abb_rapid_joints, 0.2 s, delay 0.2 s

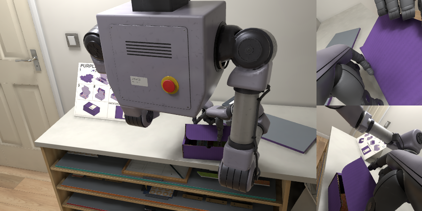R joints -16 -2 110 -126 80 107, 311 -11 136, 4 36 -93, 32 88 35, 72, tips 15 -13 122, 26 104 125, 5 44 74, -11 40 66, -27 38 60. L joints 15 -2 77 -144 96 108, 426 48 86, -23 -2 -97, -18 98 2, 34, tips 15 -10 125, 23 -74 125, 5 -44 74, -11 -40 66, -27 -38 60. Torso joints 634. Base. Camera -710 -360 829, 77 43 -47, 44 -89 -9
T_ROB_R: MoveAbsJ [-15.9,-2.1,109.7,-125.8,79.7,106.9], vmax, fine, tool0;
T_ROB_R: g_MoveTo 72.0;
T_ROB_R: Set_thumb [15.2,-13.3,122.0];
T_ROB_R: Set_index [25.7,103.8,124.9];
T_ROB_R: Set_middle [5.0,43.6,73.7];
T_ROB_R: Set_ring [-11.3,39.9,66.0];
T_ROB_R: Set_little [-27.1,37.7,59.6];
T_ROB_L: MoveAbsJ [14.9,-2.2,77.4,-144.1,96.1,108.3], vmax, fine, tool0;
T_ROB_L: g_MoveTo 34.0;
T_ROB_L: Set_thumb [15.2,-9.9,124.9];
T_ROB_L: Set_index [23.0,-74.3,124.7];
T_ROB_L: Set_middle [5.0,-43.6,74.0];
T_ROB_L: Set_ring [-11.3,-40.1,66.1];
T_ROB_L: Set_little [-27.1,-37.9,59.8];
Set_torso [634.4];
Set_base [0.0,0.0,0.0];

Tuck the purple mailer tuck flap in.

T_ROB_R: MoveAbsJ [-14.9,-2.4,109.6,-127.3,82.1,106.6], vmax, fine, tool0;
T_ROB_R: g_MoveTo 62.8;
T_ROB_R: Set_thumb [7.8,-6.1,123.4];
T_ROB_R: Set_index [25.3,100.2,126.2];
T_ROB_R: Set_middle [5.0,43.6,74.2];
T_ROB_R: Set_ring [-11.3,39.9,66.1];
T_ROB_R: Set_little [-27.1,37.7,59.7];
T_ROB_L: MoveAbsJ [14.3,-2.6,77.4,-144.9,96.3,107.9], vmax, fine, tool0;
T_ROB_L: g_MoveTo 41.5;
T_ROB_L: Set_thumb [15.2,-10.5,124.1];
T_ROB_L: Set_index [24.2,-90.9,125.8];
T_ROB_L: Set_middle [5.0,-43.6,74.1];
T_ROB_L: Set_ring [-11.4,-40.4,66.2];
Set_base [-0.2,-0.1,0.0];
